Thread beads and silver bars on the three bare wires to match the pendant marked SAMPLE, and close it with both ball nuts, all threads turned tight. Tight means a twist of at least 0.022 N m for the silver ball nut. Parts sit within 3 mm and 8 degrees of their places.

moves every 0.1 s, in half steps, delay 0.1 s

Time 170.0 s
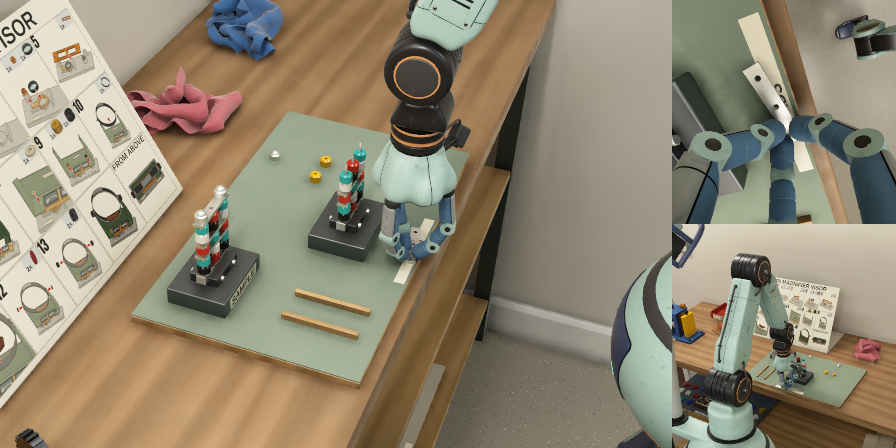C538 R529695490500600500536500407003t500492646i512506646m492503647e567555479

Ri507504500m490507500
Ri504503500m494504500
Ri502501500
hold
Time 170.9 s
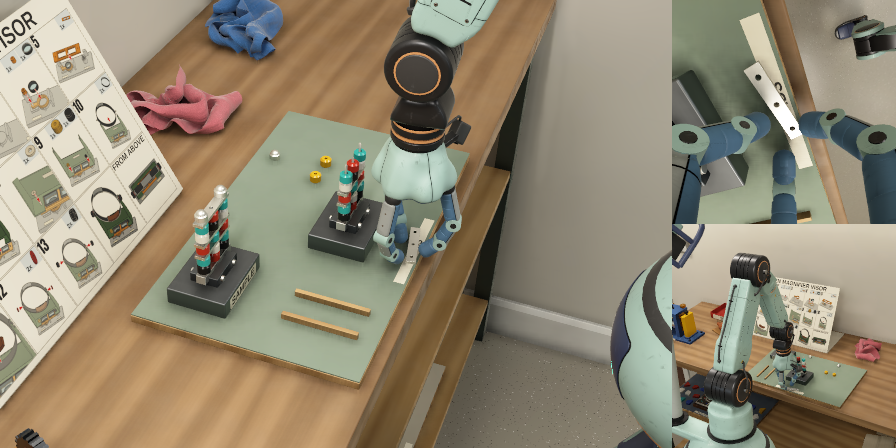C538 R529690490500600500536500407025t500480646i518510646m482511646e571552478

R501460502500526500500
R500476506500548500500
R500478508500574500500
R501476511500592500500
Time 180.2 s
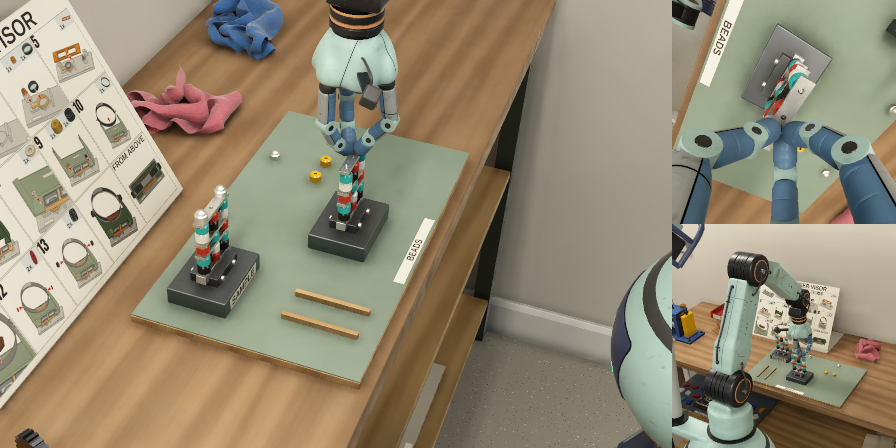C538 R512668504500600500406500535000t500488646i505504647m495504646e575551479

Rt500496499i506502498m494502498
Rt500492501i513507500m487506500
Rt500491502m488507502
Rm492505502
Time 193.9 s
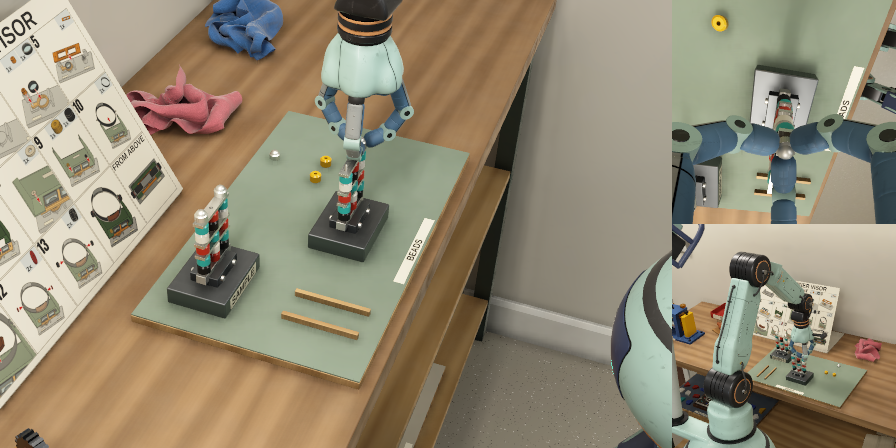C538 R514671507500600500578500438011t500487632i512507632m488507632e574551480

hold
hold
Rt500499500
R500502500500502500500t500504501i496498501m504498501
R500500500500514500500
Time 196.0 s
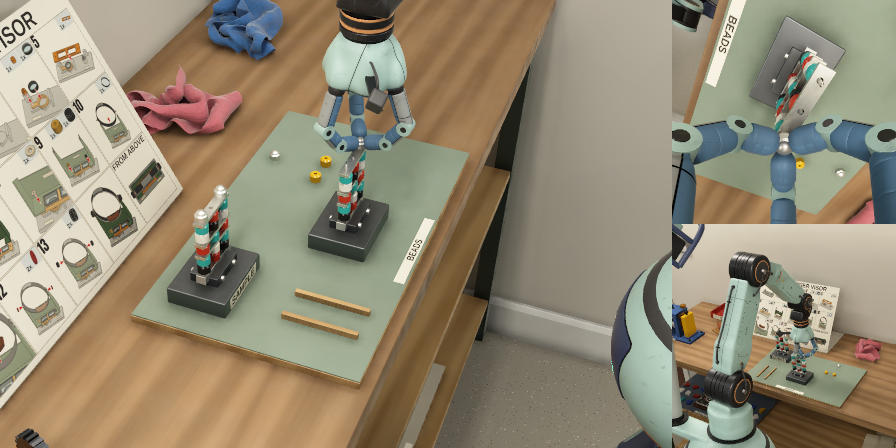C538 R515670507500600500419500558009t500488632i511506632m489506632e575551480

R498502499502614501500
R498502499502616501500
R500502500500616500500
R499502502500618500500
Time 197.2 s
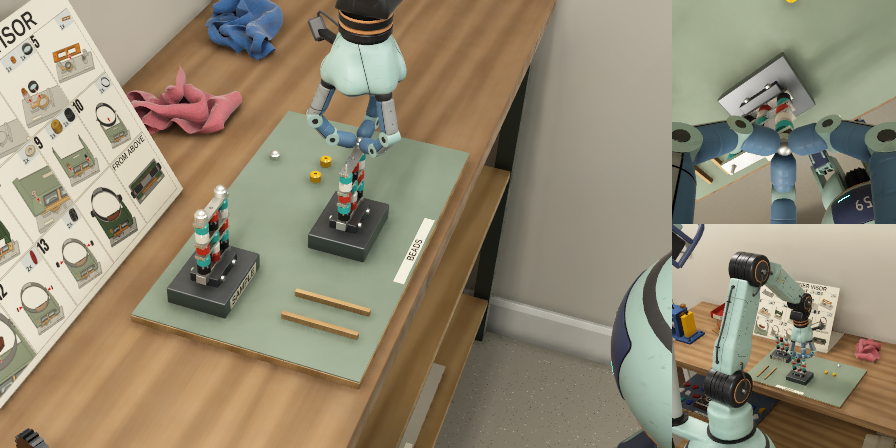C538 R514670506500600500600500491008t500488632i511506632m489506632e575551480

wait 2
R500502500500500500500
hold
R500500500500498500500t500502499i497498499m502499499
R500498500500492500500t500501500i499499500m501500500
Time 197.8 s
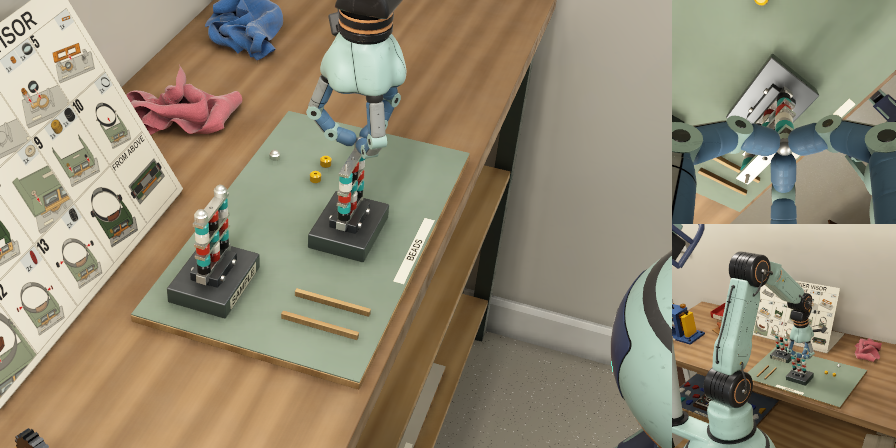C538 R514670506500600500598500480008t500488632i511506632m489506632e575551480

R500496500500478500500t500499500i501501500m499501500
R500498500500440500500t500497500i502501500m498501500
R500500500498402499500
R500500500498386499500
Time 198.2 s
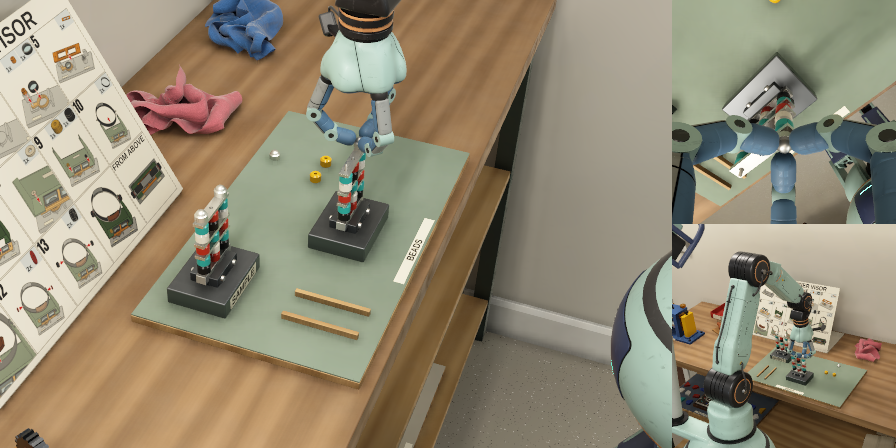C538 R514670506500600500599500514012t500486632i512507632m488507632e575551480

R499500502498384501500
R500500500498382501500m499501500
R500500500499384502500t500499500i501501500
R500500500500384500500
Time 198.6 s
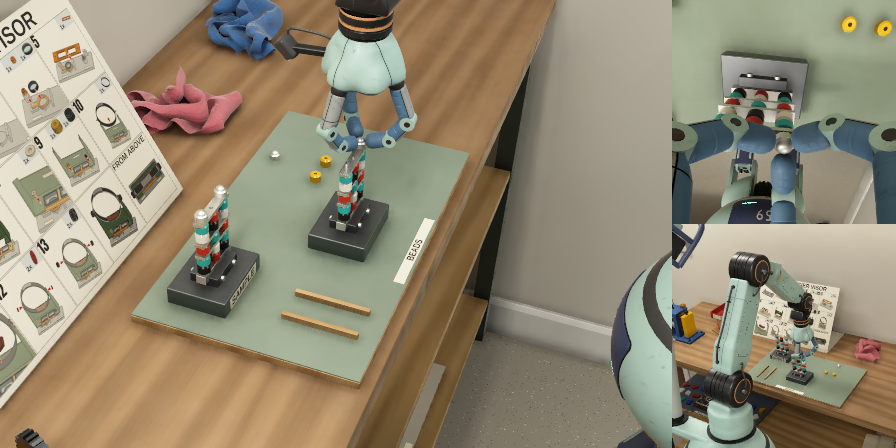C538 R514670506500600500552500585014t500485632i513507633m487507632e575551480

R500500500498384499500
R500500500498382499500
R500500500500384500500
R500500500500382500500
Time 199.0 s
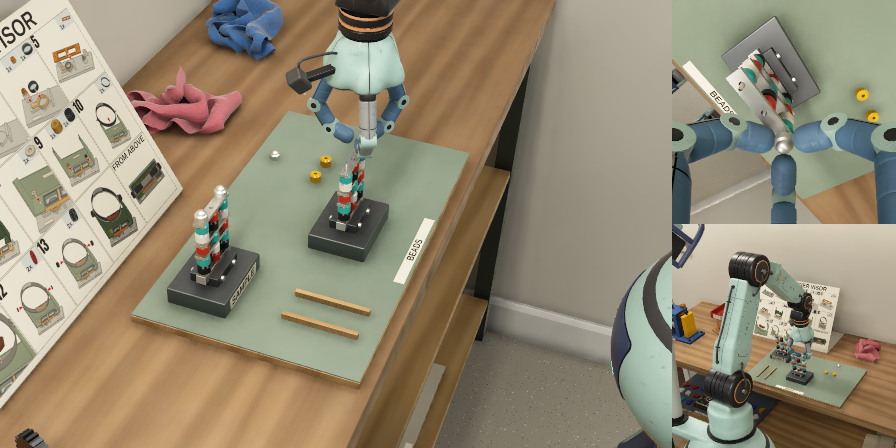C538 R514670507500600500477500597016t500484632i514508633m486508632e575551480

R500500500498382499500
R500500500498384499500
R500500500498384499500
R500500500498382499500
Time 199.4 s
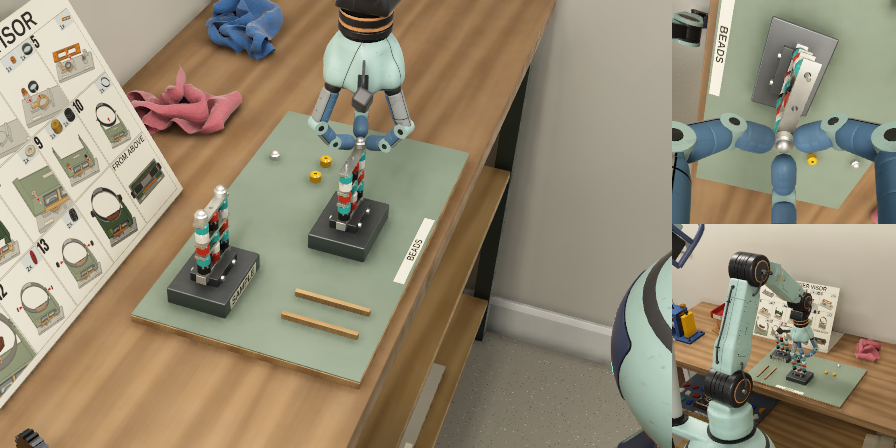C538 R514670507500600500410500544016t500484632i514508633m486508632e575551480

R500500500498384499500
R500500500498382501500
R500500500499382502500
R500500500500382500500
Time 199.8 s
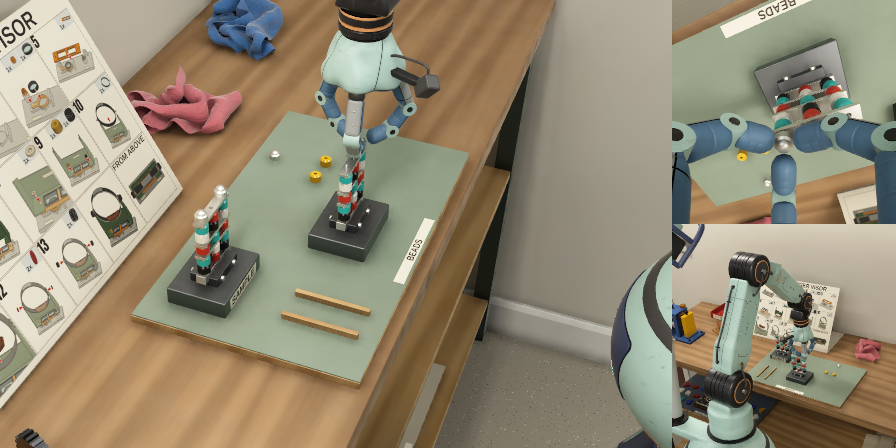C538 R514670506500600500415500448016t500484632i514508633m486508632e575551480

R500500500500382500500
R500500500498384499500
R500500500498384499500
R500500500500384500500
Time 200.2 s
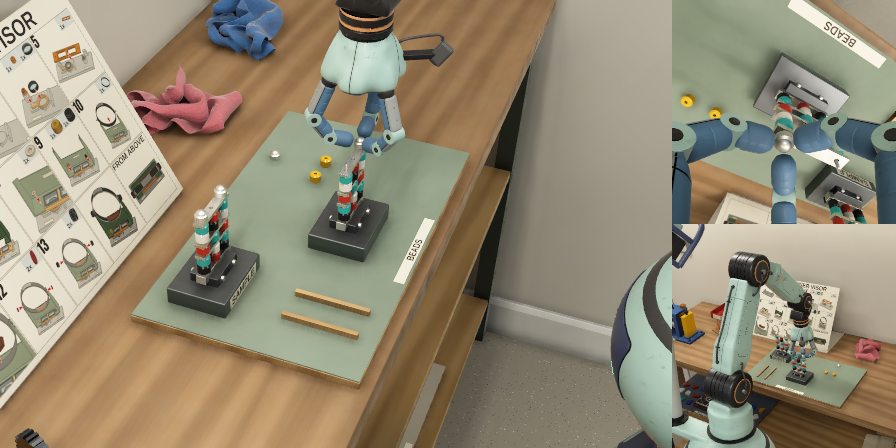C538 R514669506500600500476500403016t500484632i514508633m486508632e575551480

R500500500499384502500
R500502500498382501500
R500504500500390500500
R500504500500432500500
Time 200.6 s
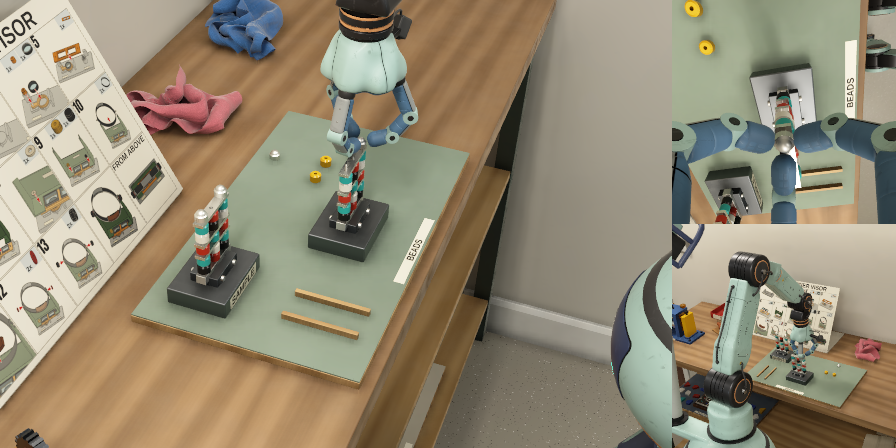C538 R514670506500600500568500427016t500484632i514508633m486508632e575551480

R500502500500478500500
R500500500500496500500
hold
hold
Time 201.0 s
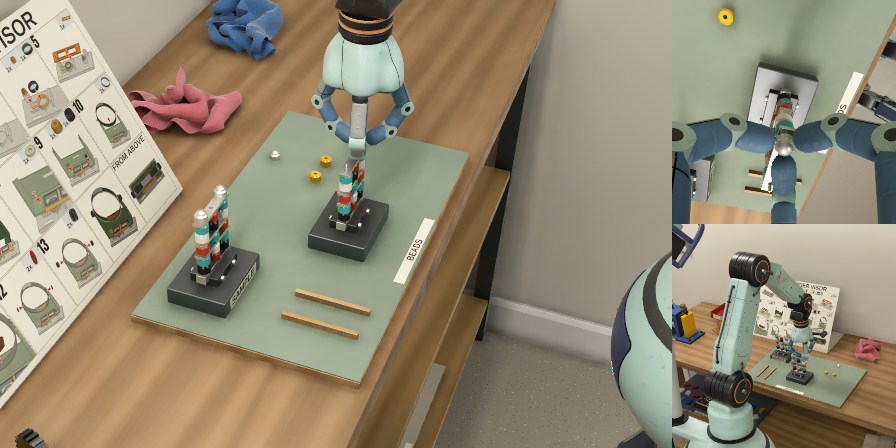C538 R514670506500600500582500443016t500484632i514508633m486508632e575551480

R500500500500516500500t500505500i496497500m504498500
R500500500500538500500
R500500500500570500500i496498500m504498500
R500500500500600500500t500499500i498500499m501499499
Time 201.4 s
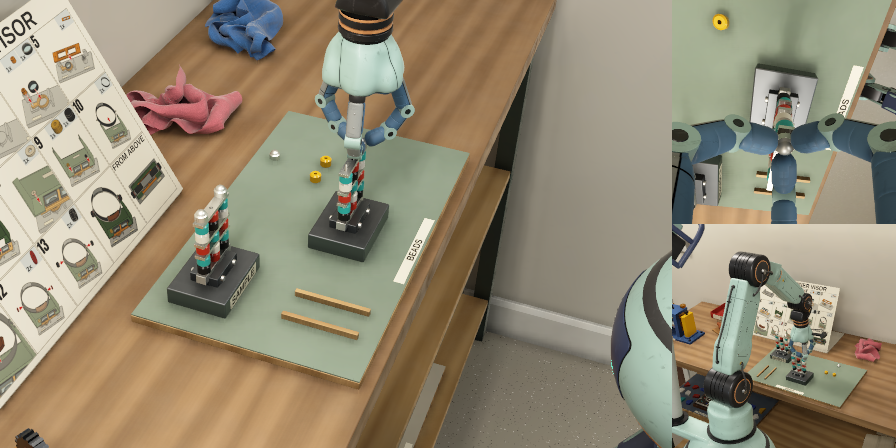C538 R514670506500600500568500427010t500488632i512506633m489507633e575551480

R500500500502612499500t500501498i496498496m503498497
R500502500502616499500t500503498i495497496m504497497
R500502500500616500500
R500500500500618500500i496498498
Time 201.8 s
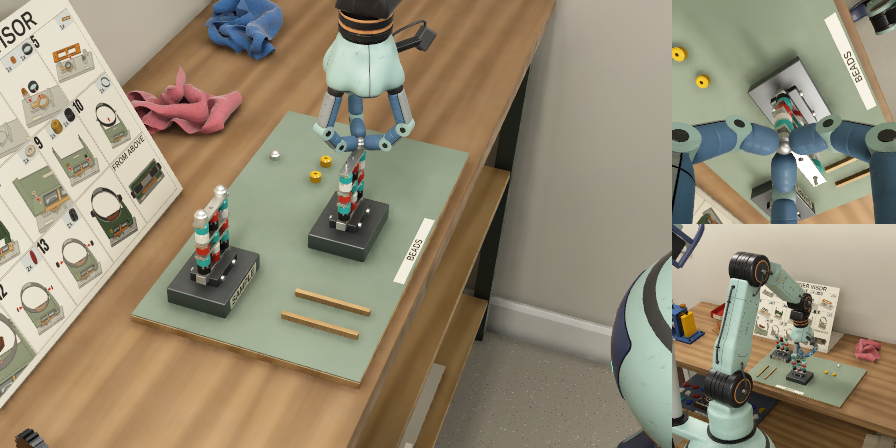C538 R514670506500600500502500400009t500487632i511506632m489506632e575551480

R500500500502616501500
R500502500502614501500
R500502500500616500500
R500502500500616500500
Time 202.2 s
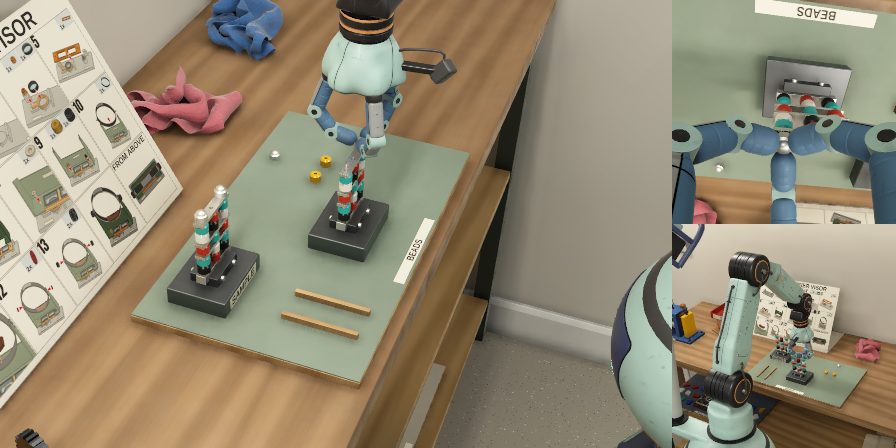C538 R514670506500600501424500435008t500488632i511506632m489506632e575551480

R500502500501616498500
R500500500501616498500
R500502500500616500500
R500502500502616501500
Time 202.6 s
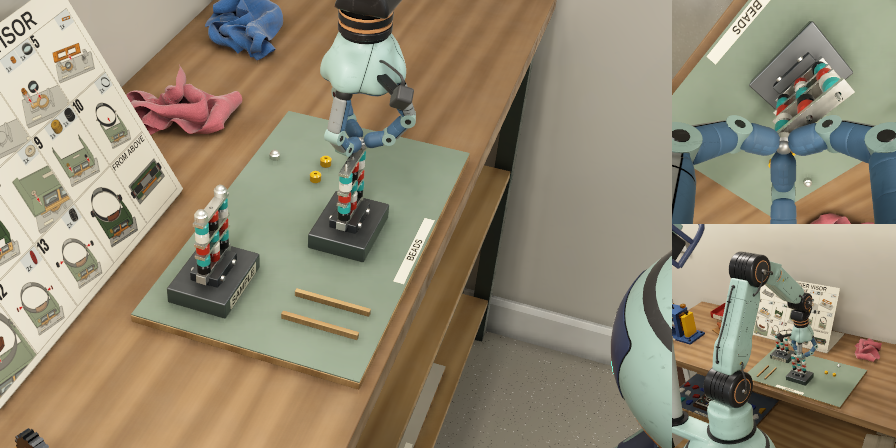C538 R514670507501600500404501528008t500488632i511506632m489506632e575551480

R500500500502616501500
R500502500502616501500
R500502500500616500500
R500502500500614500500
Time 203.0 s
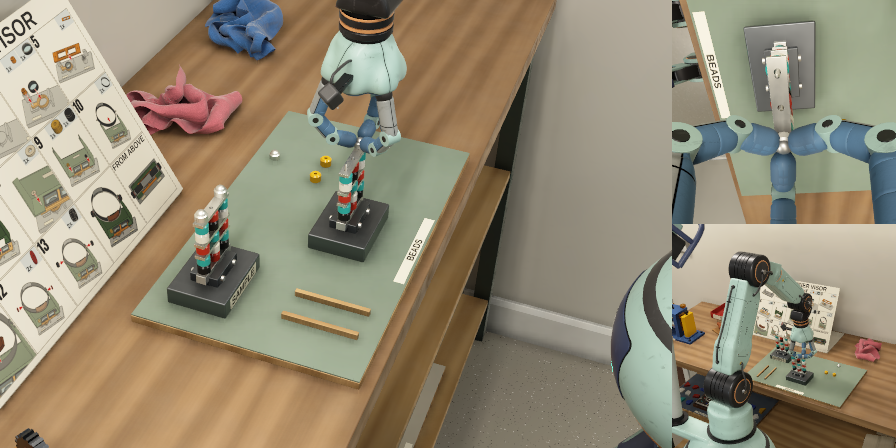C538 R515670507500600500461500592008t500488632i511506632m489506632e575551480

R500502500502616501500t500503498i497497498
R498502499502614499500
R498502499500616500500
R500502500500616500500
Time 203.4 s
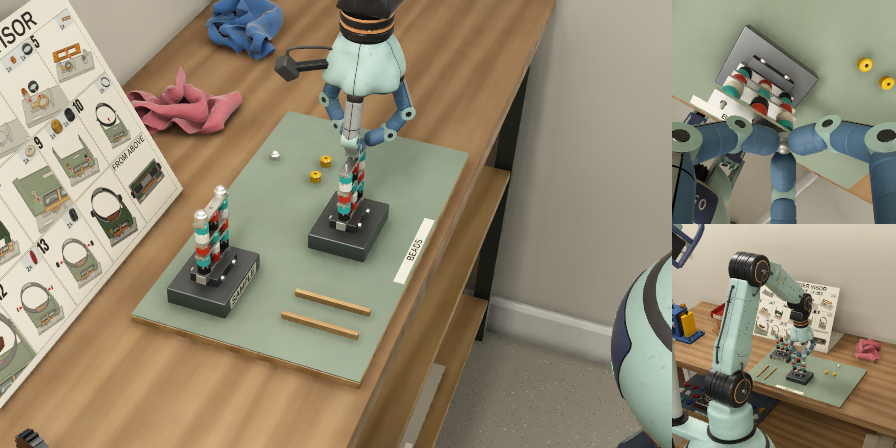C538 R515670506500600500536500593008t500488632i511506632m489506632e575551480

R500502500502616501500
R500502500502616499500
R500502500501616498500
R499502502500606500500
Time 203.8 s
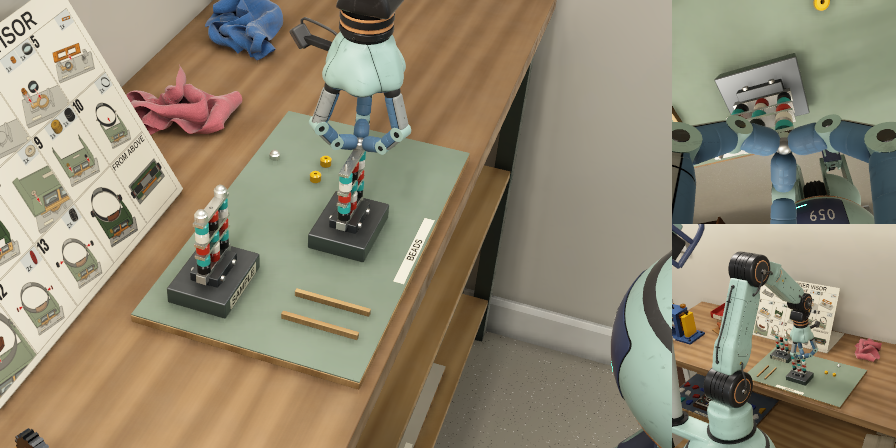C538 R515670506500600500598500520008t500488632i511506632m489506632e575551480

R499502502502566501500
R500502500502524501500
hold
hold
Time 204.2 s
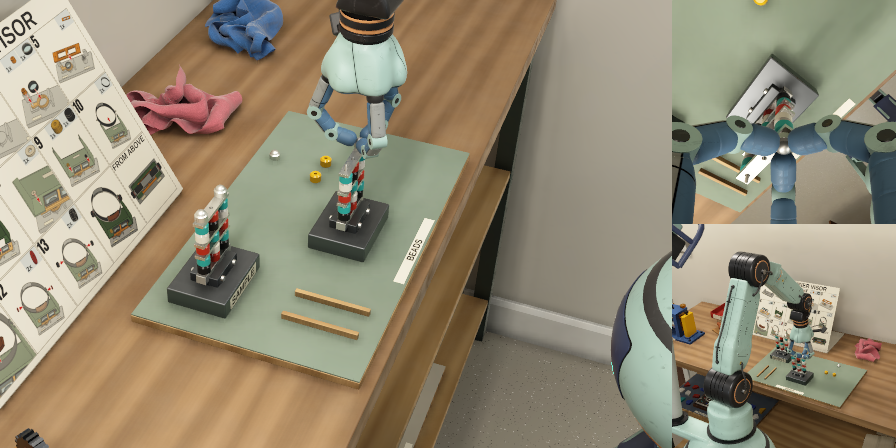C538 R515670506500600500598500479008t500488632i511506632m489506632e575551480

R499498502498490499500t500502499i498498499m503499498
R499496502498476499500t500501500i499499500m501499500
R500498500500440500500t500499500i501501500m499501500
R500500500500402500500t500497500i502502500m498501500
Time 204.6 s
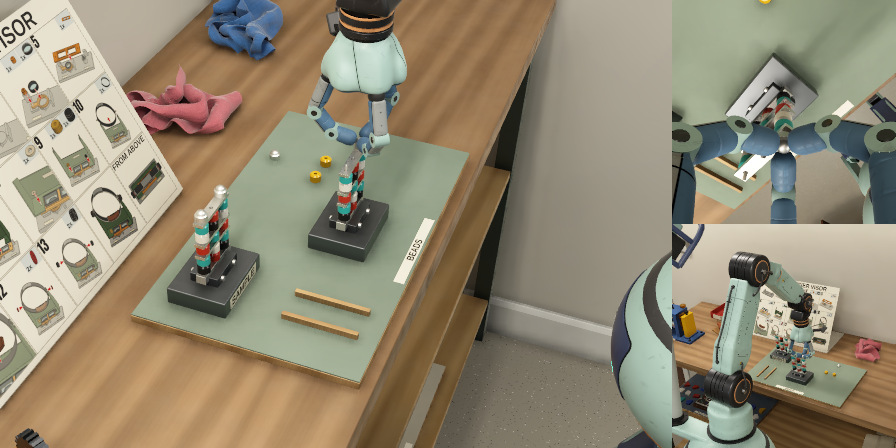C538 R515670507500600500600500493008t500488632i511506632m489506632e575551480

R500500500500386500500
R498500499498382501500i502501500
R500500500498382501500m499501500
R499500502500382500500m499501500
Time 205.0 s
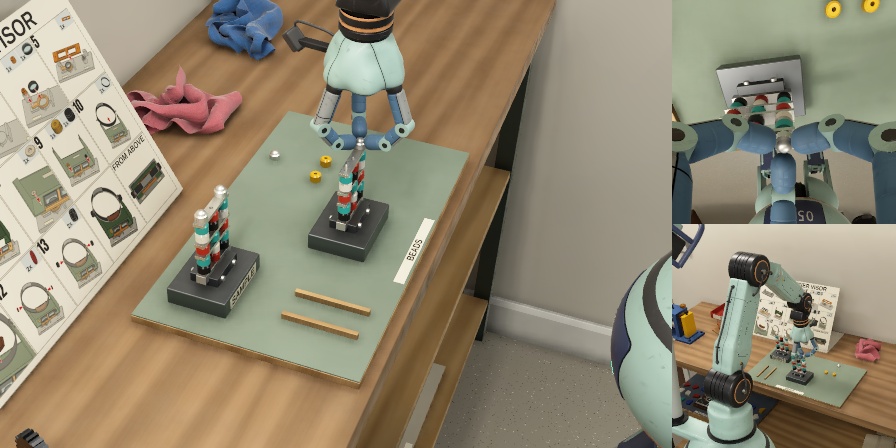C538 R514670506500600500570500571013t500485632i513507632m487507632e575551480

R500500500500384500500
R500500500498384499500t500499501
R500500500498382499500
R500500500498382499500
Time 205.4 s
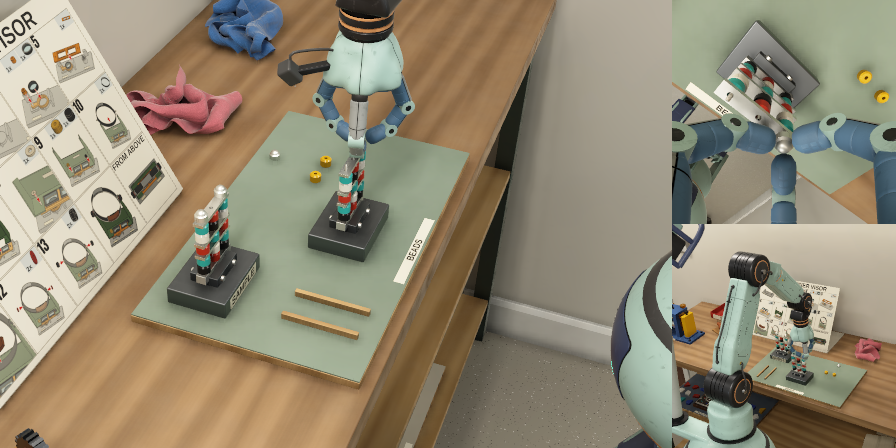C538 R514670507500600500489500599015t500484632i513507632m487508632e575551480

R500500500498384499500
R500500500499382502500
R500500500499382502500
R500500500498382499500
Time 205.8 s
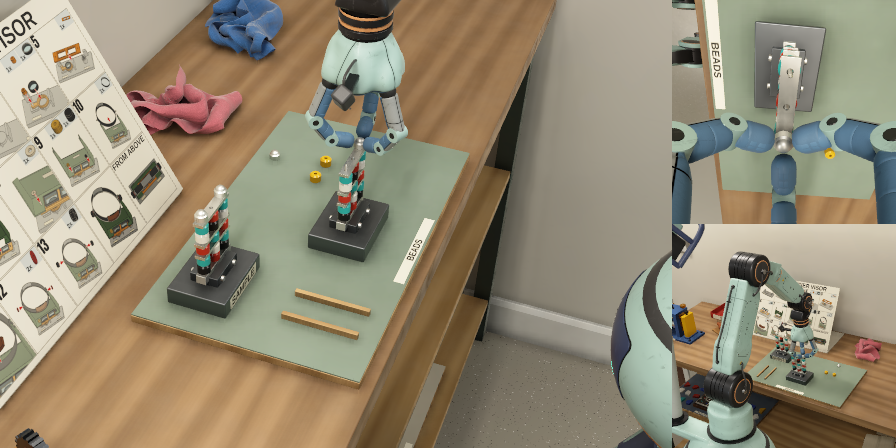C538 R514670507500600500422500563015t500484633i513507632m487508632e575551480

R500500500498382499500
R500500500500384500500
R500500500500384500500
R500500500498382499500
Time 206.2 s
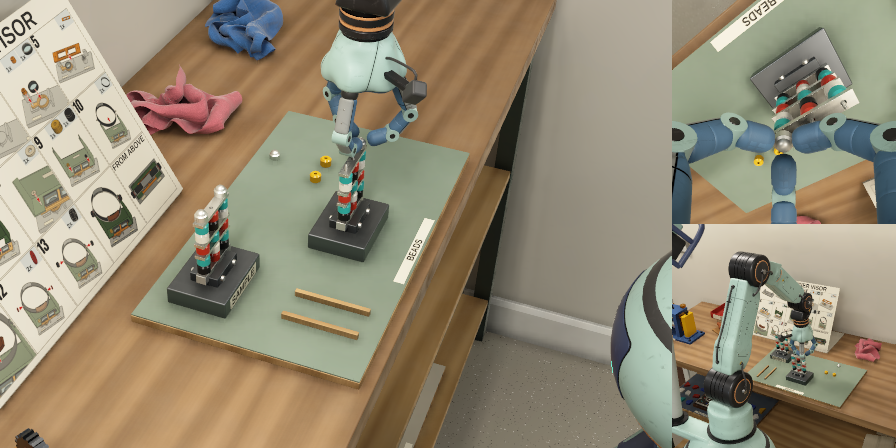C538 R514670507500600500402500479015t500484633i513507632m487508632e575551480

R500500500498384499500
R500500500500382500500
R500500500499382502500
R500500500498380501500
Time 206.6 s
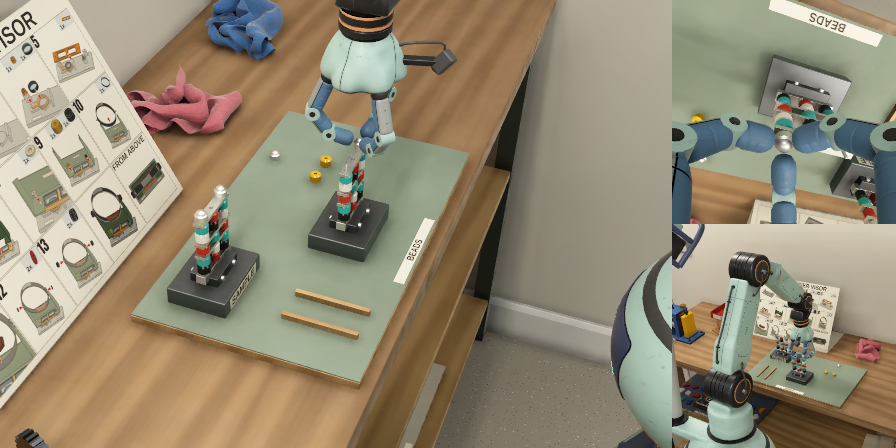C538 R514670507500600500466500406015t500484633i513507632m487508632e575551480

R500500500500382500500
R500500500500382500500
R500502500500384500500
R500504500500392500500
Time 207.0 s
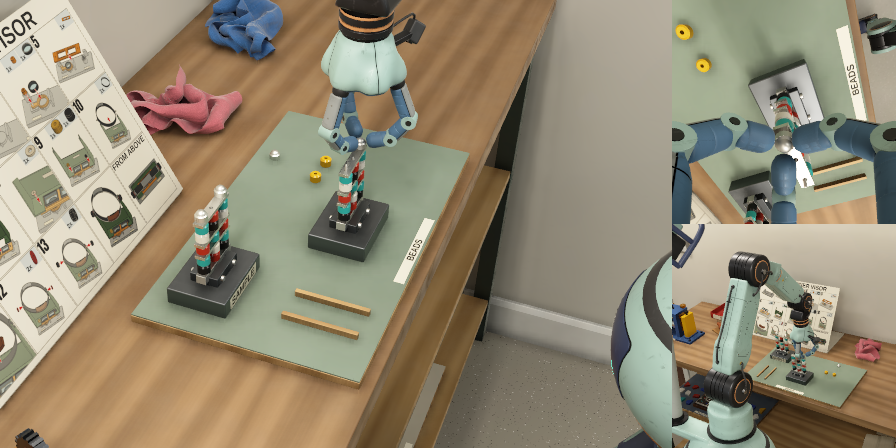C538 R514670507500600500552500415015t500484633i513507632m487508632e575551480

R500504500498432499500
R500502500498476499500
R500500500500496500500
hold
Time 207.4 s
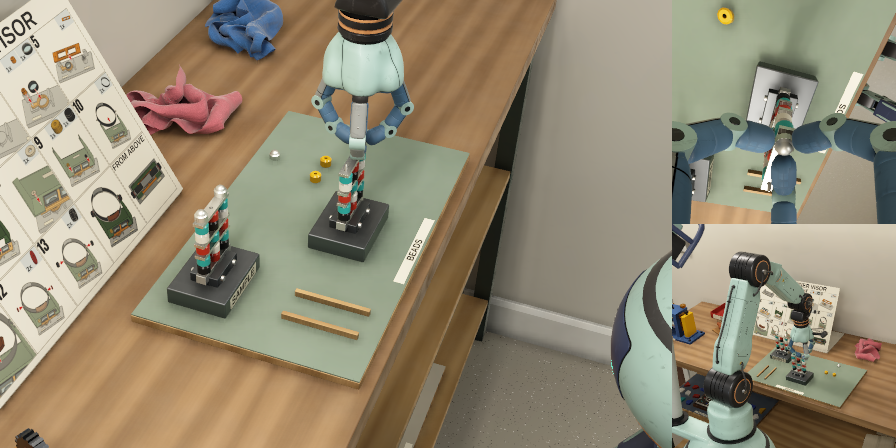C538 R514670507500600500582499443015t500484633i513507632m487508632e575551480

R500500500500504500500t500505500i496498500m504498500
R500500500500516500500
R500500500500534500500t500505500i496498500m504498500
R500500500502570501500t500500499i499499499m501499499
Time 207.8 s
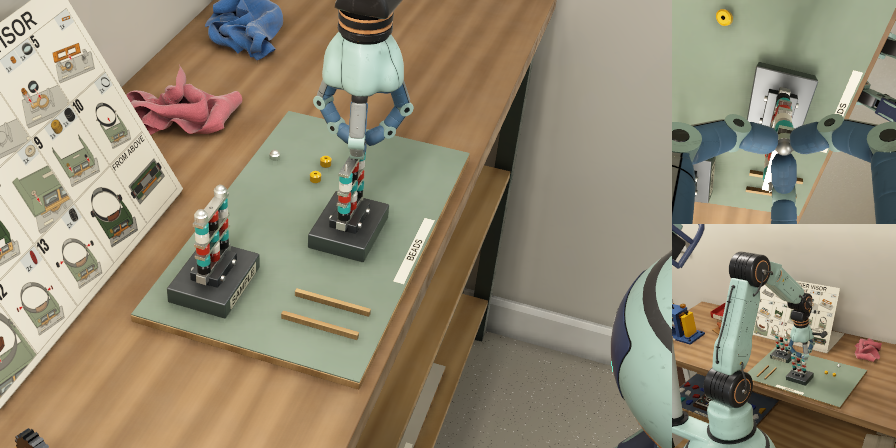C538 R514670507500600500577500436010t500487633i512506633m489507633e575551480

R500500500502600501500t500502498i496498497m504498497
R500502500500612500500t500503497i495498496m504497496
R500502500500616500500t500504498i495498497m505497497
R500500500501618498500m504497498
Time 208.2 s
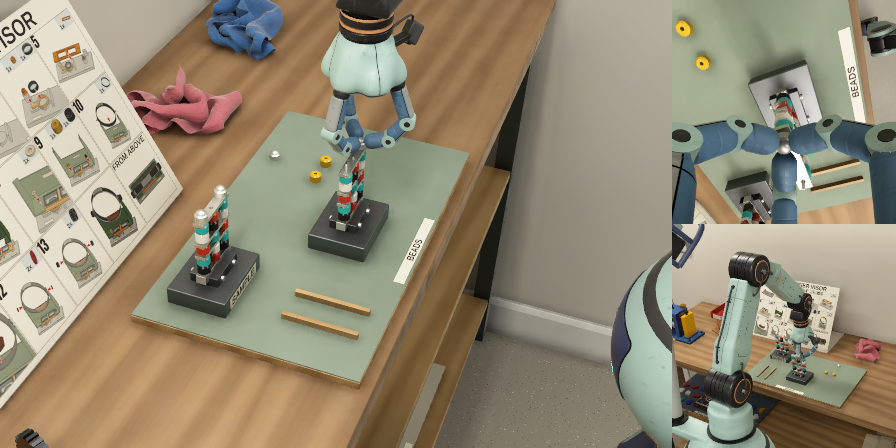C538 R514670506500600500514500401008t500488632i511506632m489506632e575551480

R500500500501616498500
R500502500502614501500
R500502500502618501500
R500502500500616500500
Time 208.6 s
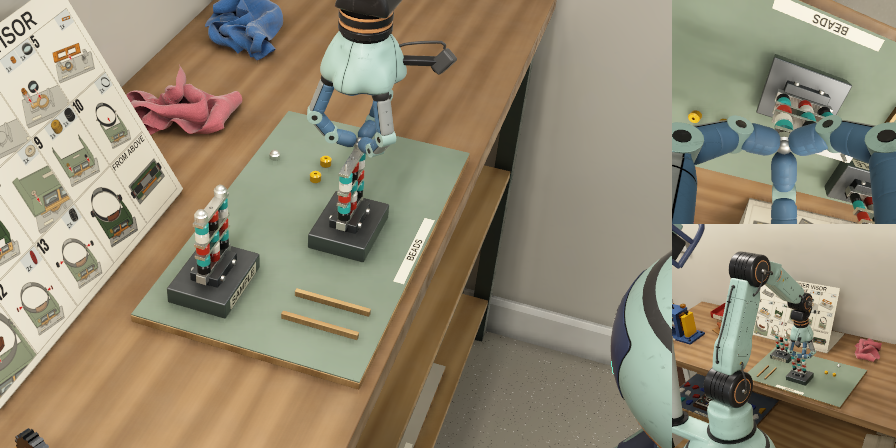C538 R514670507500600500432500427008t500488632i511506632m489506632e575551480

R500502500500616500500
R500502500501616498500
R500502500501614498500
R500502500502616501500
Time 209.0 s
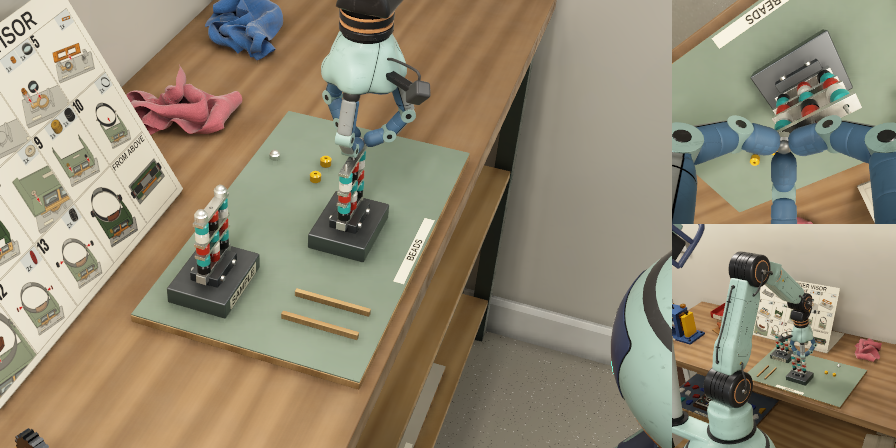C538 R514670507500600500400500506008t500488632i511506632m489506632e575551480

R500502500502616501500
R500502500500616500500
R500502500500618500500
R500502500502616499500
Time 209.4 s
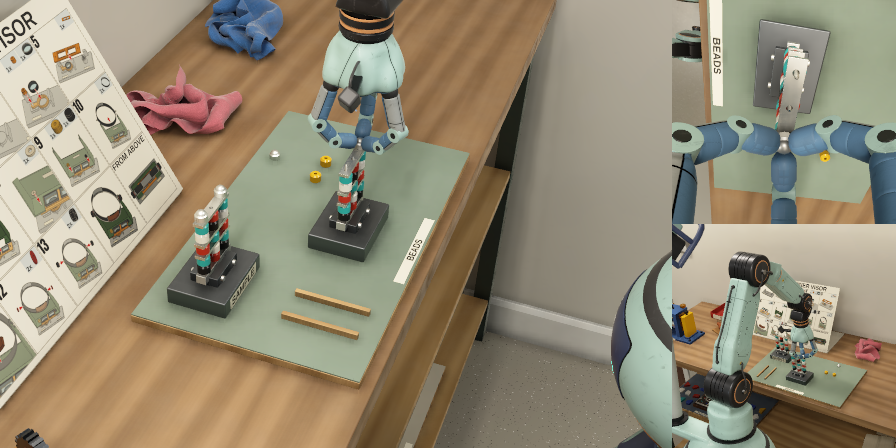C538 R515670507500600500441500581008t500488632i511506632m489506632e575551480

R500502500502616499500
R500502500502616501500
R500502500502618501500
R500502500500616500500
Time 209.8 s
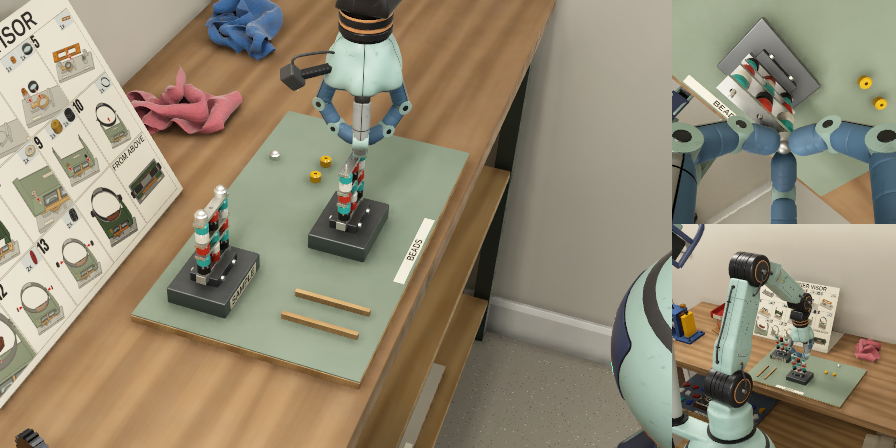C538 R515670507500600500515500599008t500488632i511506632m489506632e575551480

R500502500500614500500
R500502500502614501500i497497498m504498497
R500502500502616501500
R500502500500616500500
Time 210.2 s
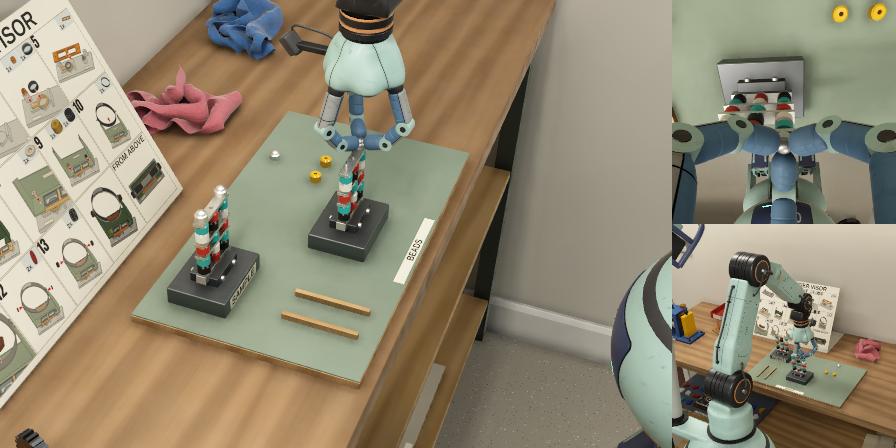C538 R515670506500600500591500542008t500488632i511506632m490506632e575551480

R499502502500608500500
R499502502501566498500
R500502500501524498500
hold
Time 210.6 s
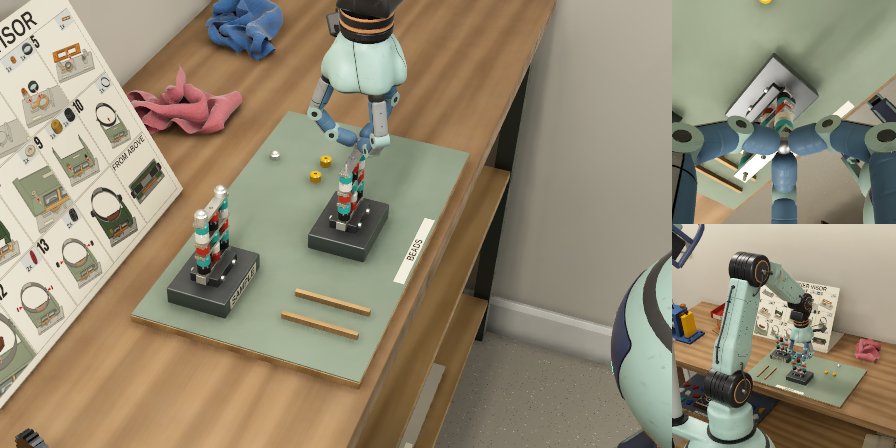C538 R515670506500600500598500480008t500488632i511506632m490506632e575551480

hold
R500500500500490500500t500502498m503498498
R499496502499476502500t500501499i499499499m501499499
R499496502499438502500t500499500i501501500m499501500
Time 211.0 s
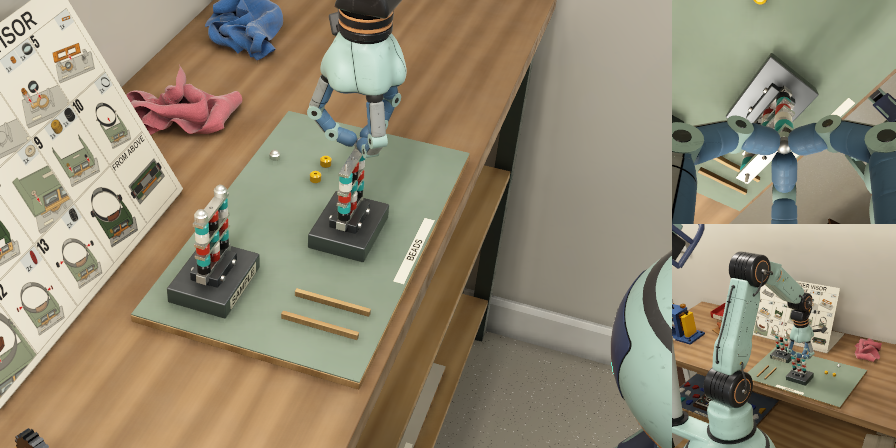C538 R515670506501600500599499484008t500488632i511506632m490506632e575551480

R500500500500402500500t500497500i503502500m497502500
R500500500500386500500
R500500500498382499500t500497500i502501500m499501500
R500500500498384499500m499500500
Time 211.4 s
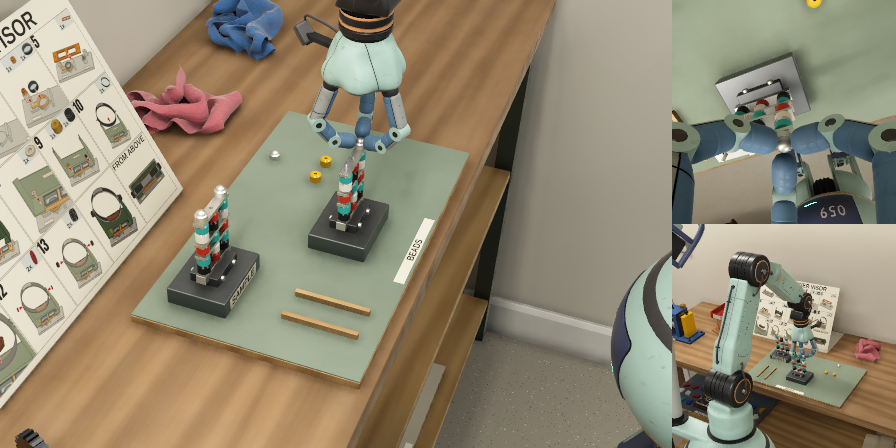C538 R514670507500600500584500555014t500485632i513507632m487508632e575551480

R500500500498384501500
R500500500498382501500i500500501m499500501
R500500500500382500500
R500500500500382500500
